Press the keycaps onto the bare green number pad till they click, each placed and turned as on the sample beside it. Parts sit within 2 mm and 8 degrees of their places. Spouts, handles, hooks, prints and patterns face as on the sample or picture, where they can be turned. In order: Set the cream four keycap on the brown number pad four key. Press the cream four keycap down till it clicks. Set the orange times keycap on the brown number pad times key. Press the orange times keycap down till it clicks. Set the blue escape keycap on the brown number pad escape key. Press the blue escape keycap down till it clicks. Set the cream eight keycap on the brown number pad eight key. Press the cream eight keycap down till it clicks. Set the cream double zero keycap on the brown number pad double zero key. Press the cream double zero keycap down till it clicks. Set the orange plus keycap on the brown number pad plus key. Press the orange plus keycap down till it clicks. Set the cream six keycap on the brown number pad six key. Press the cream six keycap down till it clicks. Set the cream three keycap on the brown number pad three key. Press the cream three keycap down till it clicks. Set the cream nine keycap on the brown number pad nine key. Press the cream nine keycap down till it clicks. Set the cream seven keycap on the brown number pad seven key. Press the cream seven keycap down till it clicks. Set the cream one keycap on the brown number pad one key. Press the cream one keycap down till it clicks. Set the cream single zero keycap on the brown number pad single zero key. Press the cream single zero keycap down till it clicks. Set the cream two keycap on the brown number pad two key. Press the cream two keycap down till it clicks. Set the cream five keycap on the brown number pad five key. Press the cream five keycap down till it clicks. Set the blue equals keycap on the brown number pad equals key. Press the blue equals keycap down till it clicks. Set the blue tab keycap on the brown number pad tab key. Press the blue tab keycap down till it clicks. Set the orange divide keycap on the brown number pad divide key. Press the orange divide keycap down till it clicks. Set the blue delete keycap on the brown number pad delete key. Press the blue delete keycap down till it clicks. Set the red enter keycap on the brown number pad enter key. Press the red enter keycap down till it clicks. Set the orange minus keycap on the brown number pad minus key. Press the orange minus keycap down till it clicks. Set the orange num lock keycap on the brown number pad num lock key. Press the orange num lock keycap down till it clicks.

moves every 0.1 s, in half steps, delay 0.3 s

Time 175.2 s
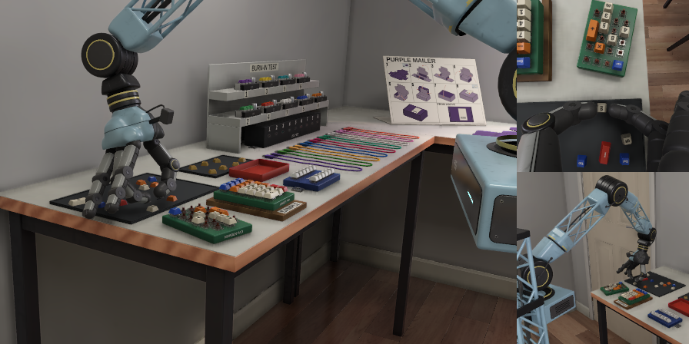C514 R450578508532593480445501417017t500479658i530624658m500519660r470625657e517440511

R504522498
R502514498
R498508494502500500500
R493502488
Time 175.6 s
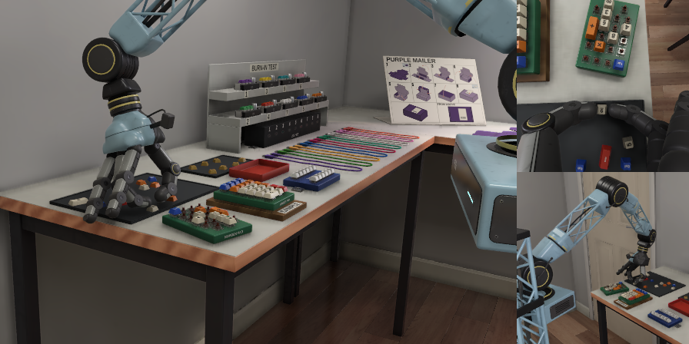C514 R451581507532593480445501417017t500479658i530624658m500519660r470625657e516441511

R489500481
R486500479
R484500477
R484498477
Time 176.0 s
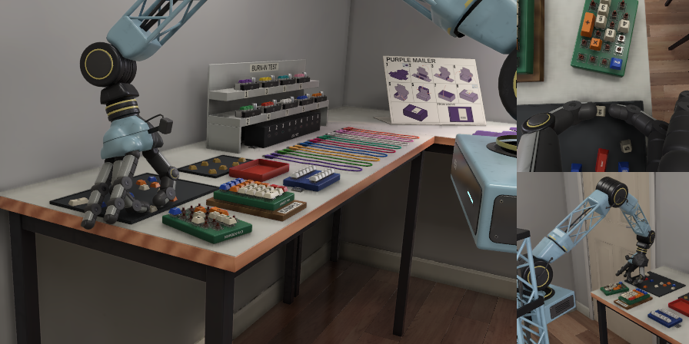C514 R450582506532593481445502417017t500479658i530624658m500519660r470625657e515442510

R487498481
R489498487
R496494494500504500500
R502490500500508500500
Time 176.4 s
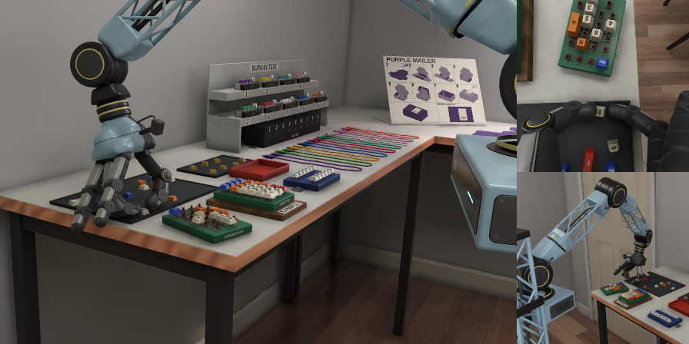C514 R447582501532593481445502417017t500479658i530624658m500519660r470625657e513443508

R504488504500508500500
R500492504
hold
R500498500
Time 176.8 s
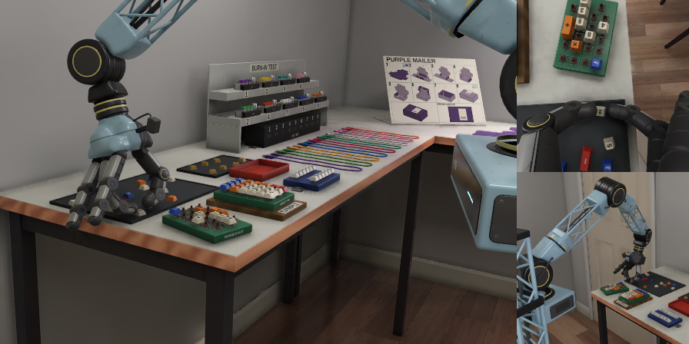C514 R446581500532593480442502419017t500479658i530624658m500519660r470625657e513443507

hold
hold
hold
R500502500
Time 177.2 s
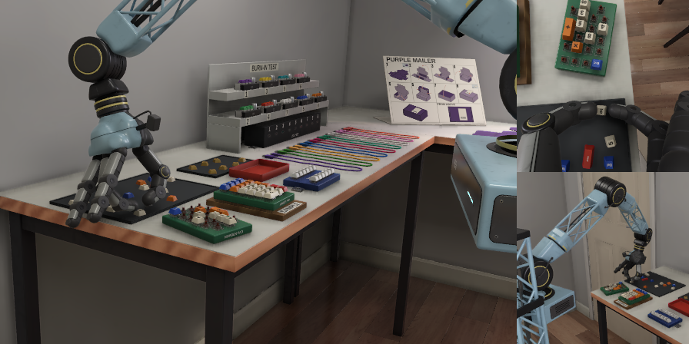C514 R446580500531593480441502419017t500479658i530624658m500519660r470625657e513442507

R500504502498502500500
R498512502498504500500
R498520504
R500520500
R500512500
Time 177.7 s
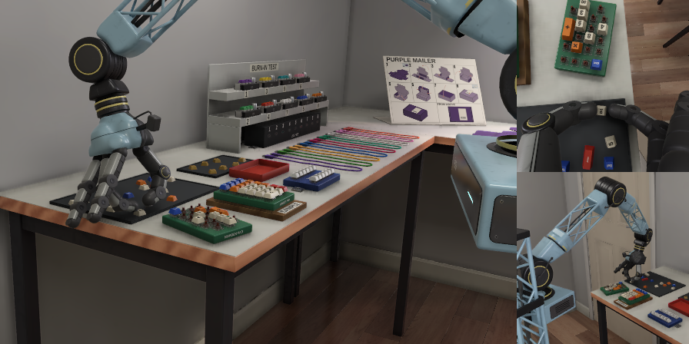C514 R446580500531593479440502420017t500479658i530624658m500519660r470625657e513442508

hold
hold
R502504500498500502500t500503501m500498501
R502504500494502504500t500504501m500496501
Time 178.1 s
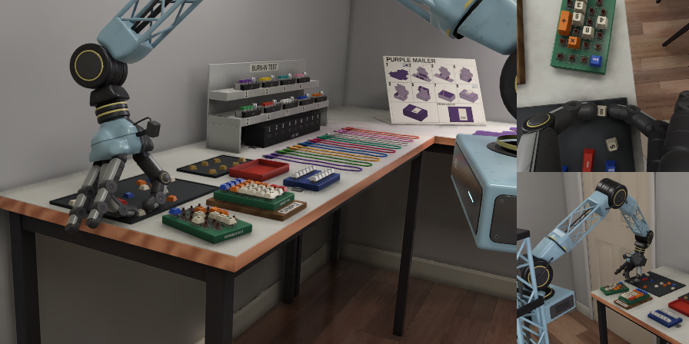C514 R446583501531593478440502420016t500479657i530624658m500519659r470625657e512444509

Rt500504501
R500506500t500503501m500496501
R500510498t500499500m500499499r500499501
R500516498i500498502m500498499r500496504
R500522500i500496504r500494505
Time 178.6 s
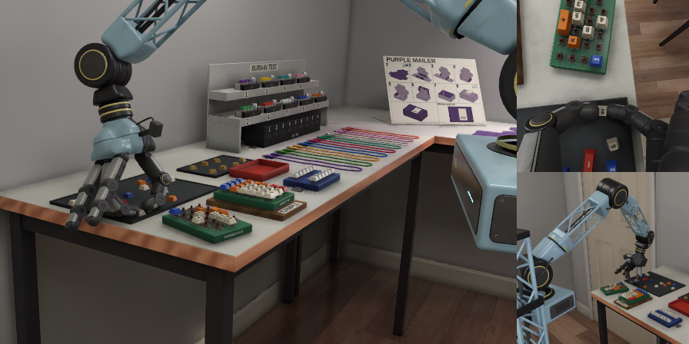C514 R446583501529593476439498421011t500482657i530624658m500516660r470625657e514444510

R500524500i500495504
R500524500i500496503r500497502
Ri500496503r500501499
R500520500i500495504
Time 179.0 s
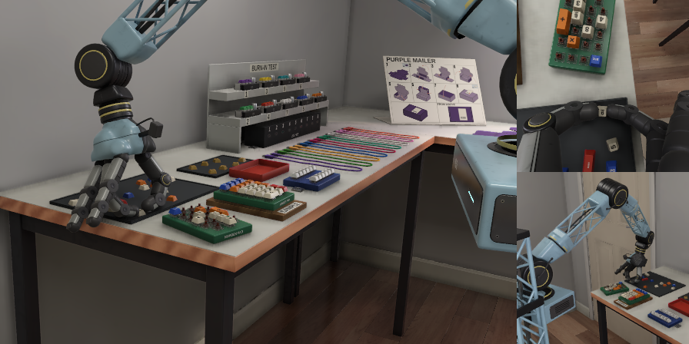C514 R446583501529593476439499421011t500481656i530622659m500516658r470621660e513444510

R500518500
R500514500
R500512502
R500510502
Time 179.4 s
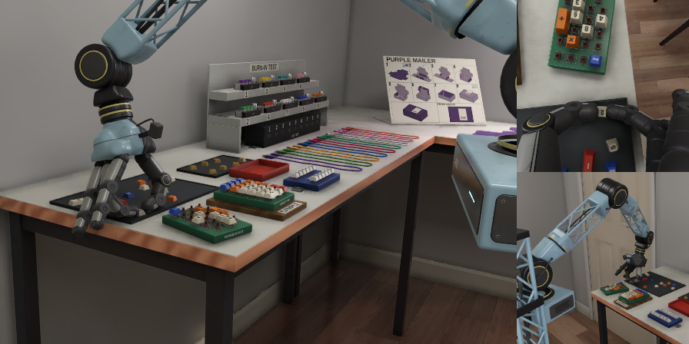C514 R446583501528593477439499421012t500481655i530616664m500516658r470614666e513444510

R500508502
R500506500
R500502500
R500500500
R502498500r500503497
R502494500t500501500
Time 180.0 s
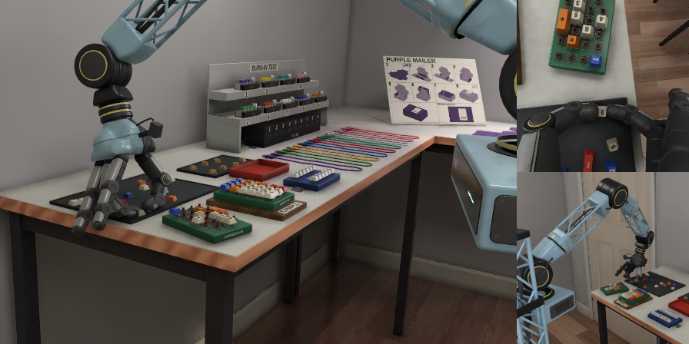C514 R446583501529593476439499421011t500481656i530614666m500516659r470614666e514444510

R500490500m500498499
R500484500
R500480500
R500482500
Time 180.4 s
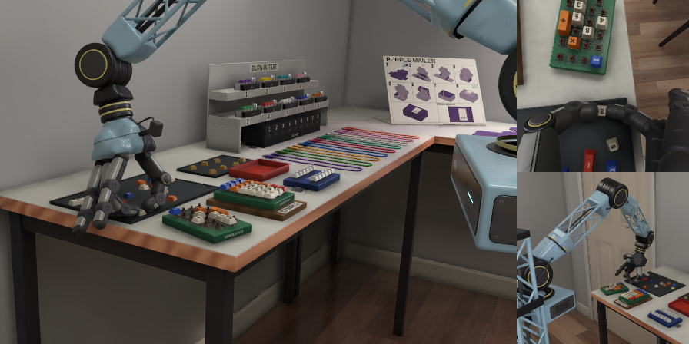C514 R446582501529593476439498421011t500481657i530614666m500515659r470612667e514444510

R500488500
hold
R500498500
hold
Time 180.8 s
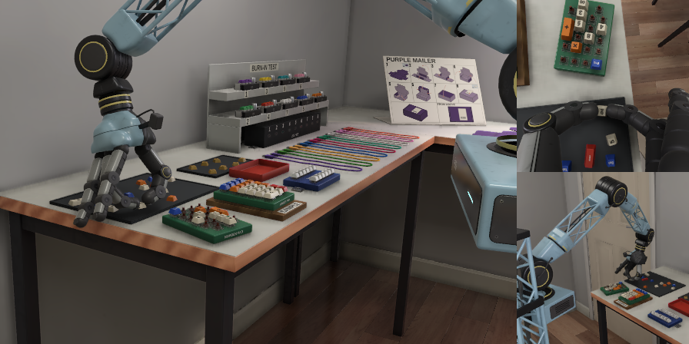C514 R446579501529593476439498421011t500481657i530614666m500515659r470611668e515442510

hold
R514488497
R531478492500502500500
R561474483498506502500t500502500r500505496
R582480476498508502500i500499500
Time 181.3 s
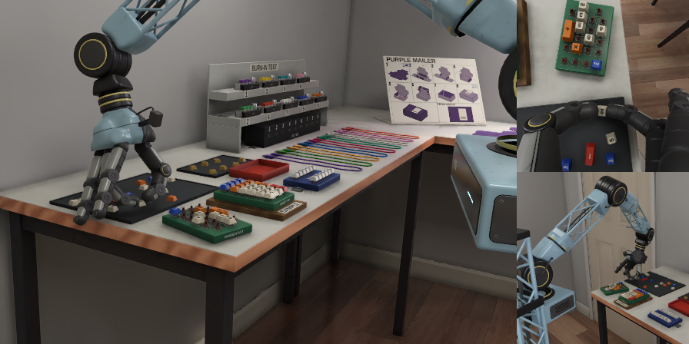C514 R446578501529593476439498421011t500481657i530614666m500515659r470611668e516440509

R596486473498510500500
R596488473498510500500i500498501
R584494474498510500500t500502499i500498501
R571498479498508500500
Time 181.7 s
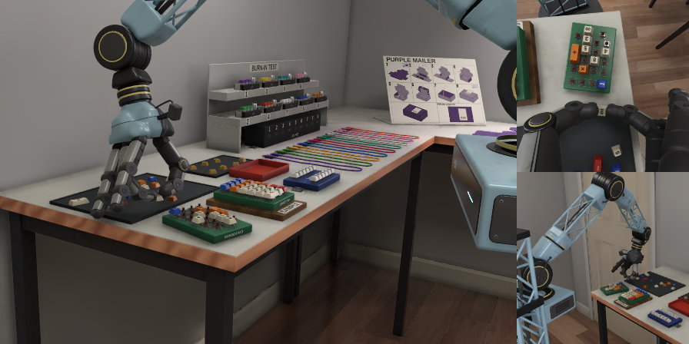C514 R457574498527593474436497423011t500481657i530613666m500515659r470611668e523432509

R547506484
R526512494
R508510497
hold
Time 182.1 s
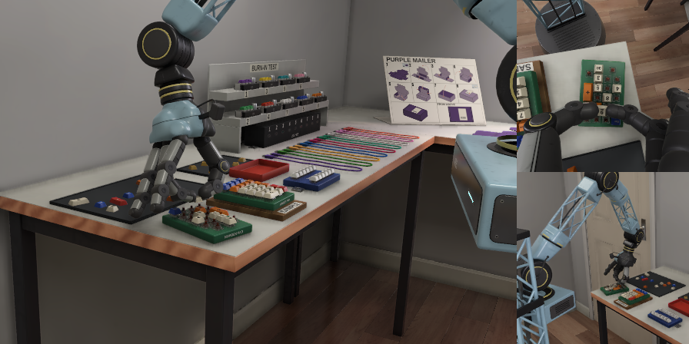C514 R474573492524593472431496427011t500481658i530611667m500515659r470612668e534422507

R500500500500502500500
hold
R500500500500500500500
hold
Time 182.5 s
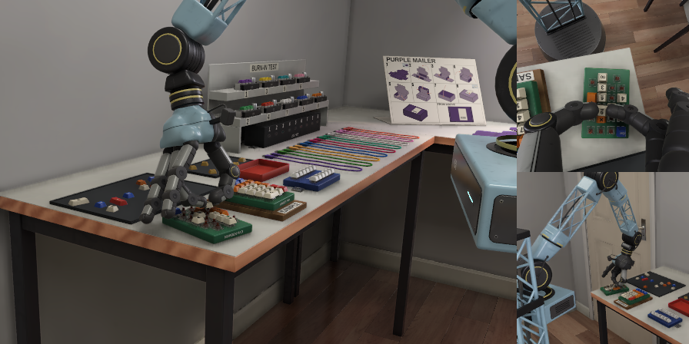C514 R477574491525593471431496428011t500481658i530610668m500515659r470612668e534421508

hold
hold
R500506500504498498500
R500512498506498494500
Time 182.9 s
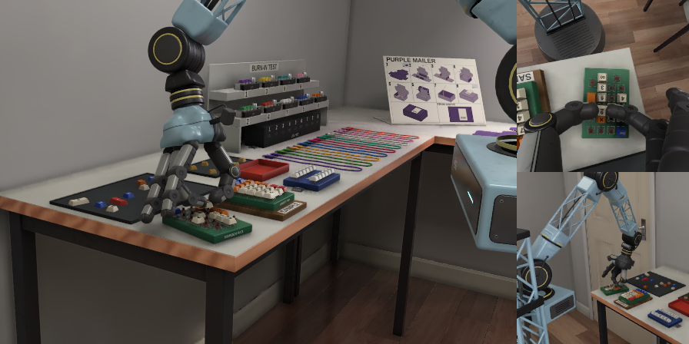C514 R477575491524593471431496428011t500481658i530610668m500515659r470612668e534421508

R500514496
R502512500
hold
R502504500
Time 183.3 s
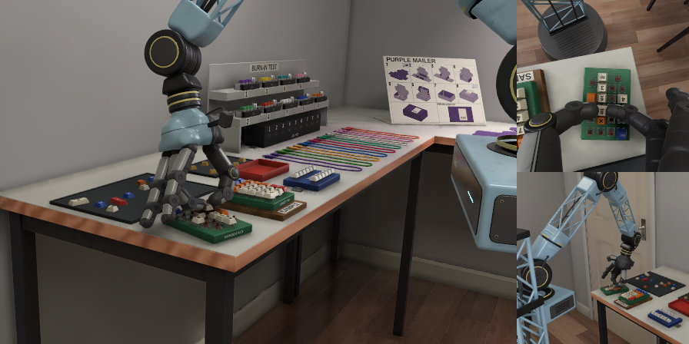C514 R477576491527593474431499427011t500481658i530610668m500515659r470612668e533422507

hold
R500502500
hold
hold
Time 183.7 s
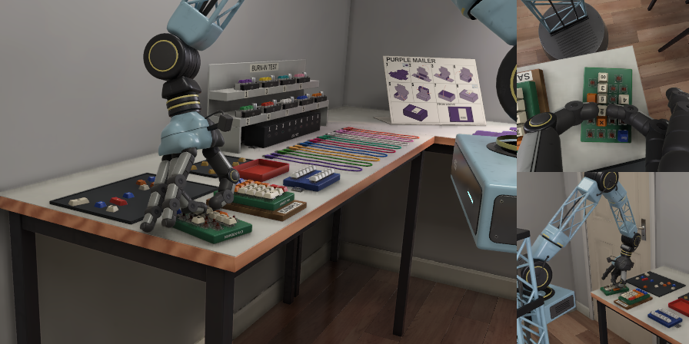C514 R478577491527593474431500427011t500481657i530610668m500516659r470612668e531423507

hold
R502502498
hold
hold
R502502500m500497500
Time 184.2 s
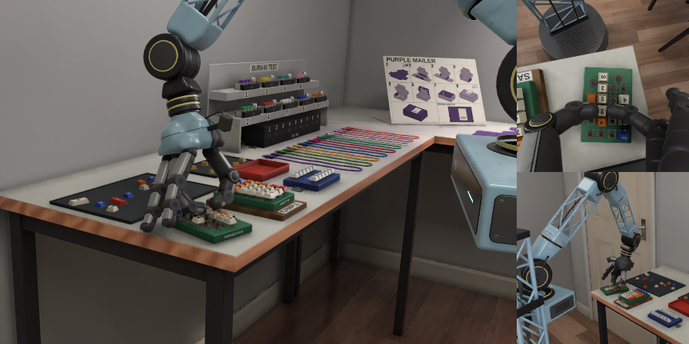C514 R478577491527593474431500427011t500482657i530610668m500516659r470612668e531423507

Ri500499501
hold
hold
R502498498
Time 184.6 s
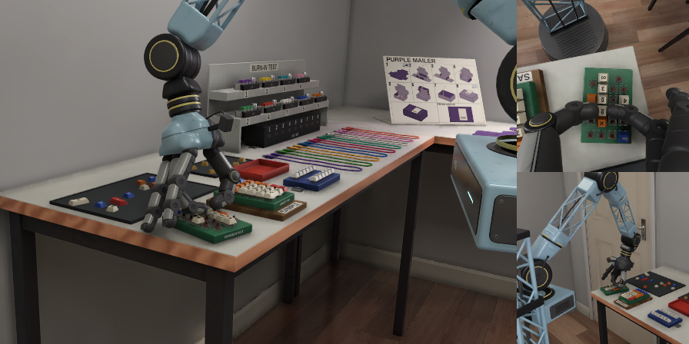C514 R478577491527593474431500427011t500482657i530610668m500516660r470612668e531423506

R502494500
R500490500
R498488502
R496490502
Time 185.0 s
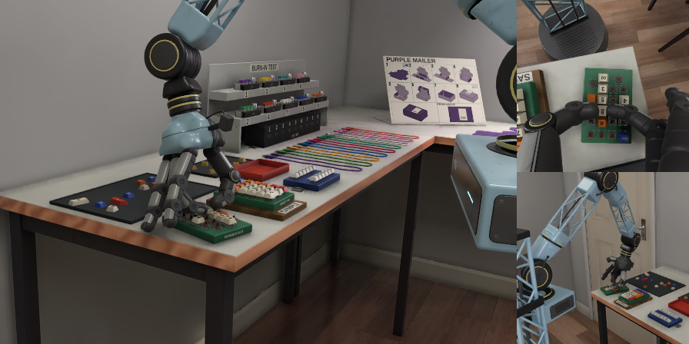C514 R478577491527593474431500427011t500482657i530609668m500516660r470612668e532423506

R496492504
R496496502
hold
R500500500
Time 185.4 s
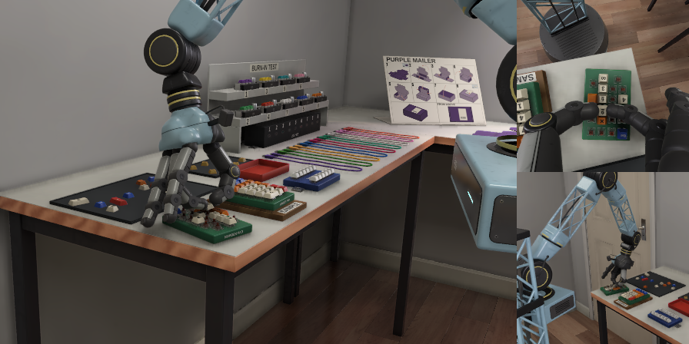C514 R478575491527593474431500427011t500482657i530609668m500516661r470612668e533422506

hold
hold
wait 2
R502506500496502504500
R504510500493504509500
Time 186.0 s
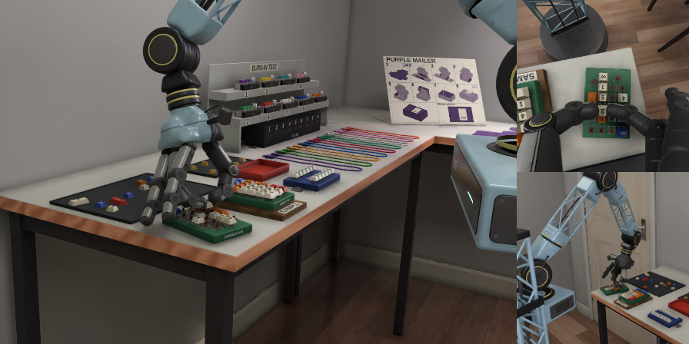C514 R477575491527593474431500427011t500482657i530609668m500516661r470612668e533422506

R504512500493504509500
R502510500
hold
R500504500
hold
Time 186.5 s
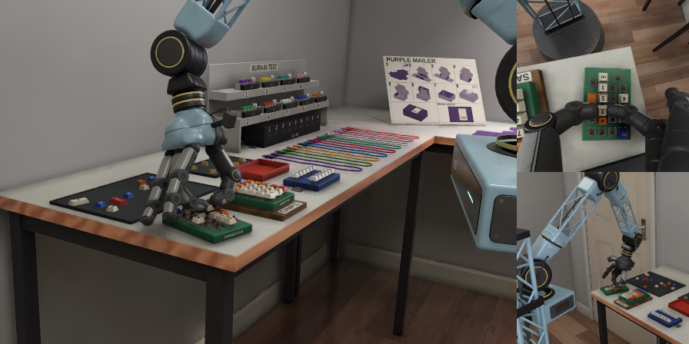C514 R478576491522593470430494429011t500482657i530609668m500516661r470612668e535422509

R500502500
hold
hold
hold
R502502498
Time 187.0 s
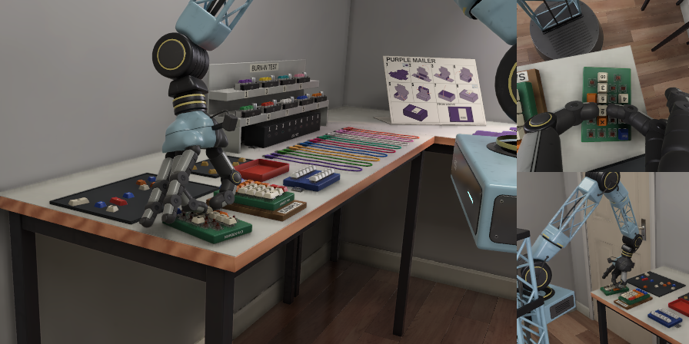C514 R478577491522593470430494429011t500482657i530609668m500516661r470612668e534423510

hold
R502502496t500502499m500496498
hold
hold
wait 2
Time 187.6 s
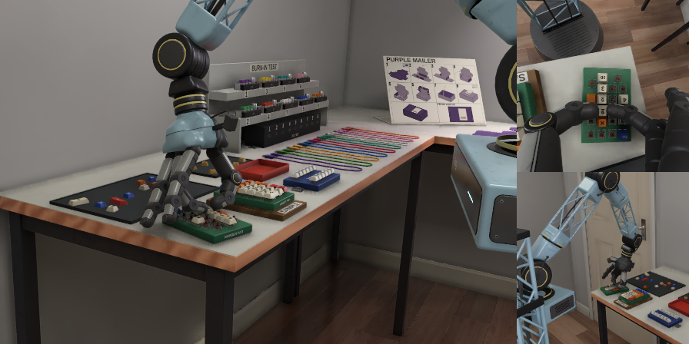C514 R478577491522593470430494429010t500482657i530609668m500516661r470612668e534422509

R500498500
R500494500
R500490500
R500488500
R498490502
R496492504
R496496504
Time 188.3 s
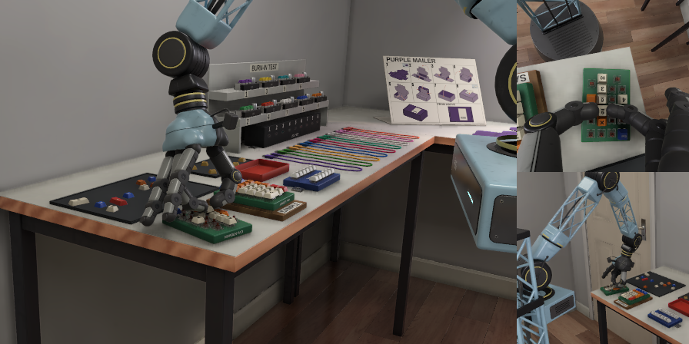C514 R478576491522593470430494429010t500482657i530609668m500516661r470612668e535421509

hold
hold
hold
hold
